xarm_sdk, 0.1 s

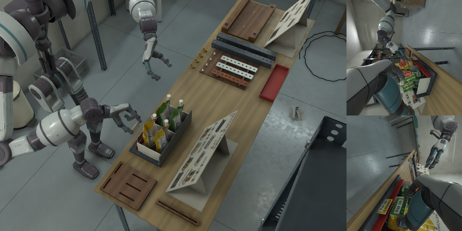R 557 -78 108, 70 1 -71, -1 100 0, 34, tips 22 20 153, 21 95 155, 9 56 79. L 536 233 204, 81 -6 -58, 8 100 0, 89, tips 21 -3 153, 30 -113 154, 6 -113 154. Base. Camera 1216 -812 1499, -30 51 -81, 87 50 -1
right.set_servo_cartesian([556.5, -78.2, 108.0, 179.9, 44.7, -179.6])
right.set_gripper_position(246)
right.move_thumb(21.7, 20.3, 153.1)
right.move_index(21.5, 94.8, 154.5)
right.move_middle(8.8, 55.5, 79.0)
left.set_servo_cartesian([535.5, 233.5, 203.6, 179.5, 54.8, 175.1])
left.set_gripper_position(639)
left.move_thumb(21.1, -2.9, 153.3)
left.move_index(30.1, -112.7, 154.4)
left.move_middle(5.8, -112.8, 154.1)
base.move(0.0, 0.0, 0.0)

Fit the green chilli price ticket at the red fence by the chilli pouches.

right.set_servo_cartesian([556.1, -23.6, 107.9, 179.7, 44.8, -179.6])
right.set_gripper_position(138)
right.move_thumb(23.1, 37.5, 150.3)
right.move_index(23.6, 78.2, 151.8)
right.move_middle(8.8, 54.8, 79.6)
left.set_servo_cartesian([535.6, 233.5, 203.8, 179.7, 54.8, 175.1])
left.move_thumb(21.2, -3.1, 153.3)
left.move_index(30.2, -112.9, 154.4)
left.move_middle(5.9, -113.0, 154.1)
base.move(-0.1, 0.0, 0.0)
